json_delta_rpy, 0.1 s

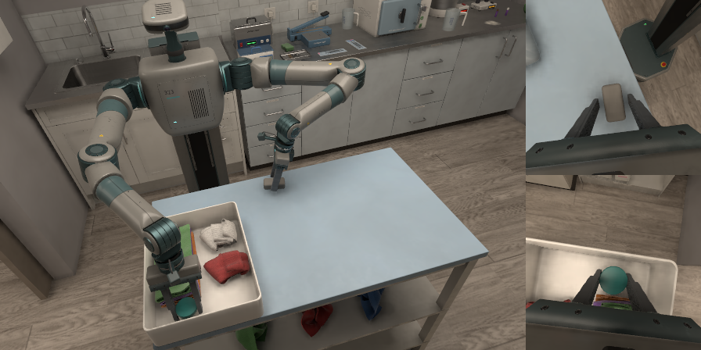R 862 -117 891, 24 0 -97, 0 -100 0, 55. L 410 261 867, -6 -23 -97, -96 26 0, 67. Base. Camera 1361 31 1761, -74 15 -66, 26 96 -7

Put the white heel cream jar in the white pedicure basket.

{"right": {"position": {"x": 0.1, "y": -0.1, "z": -0.6}, "grip": 0.41}, "left": {"position": {"x": -0.2, "y": -0.2, "z": -0.8}}}
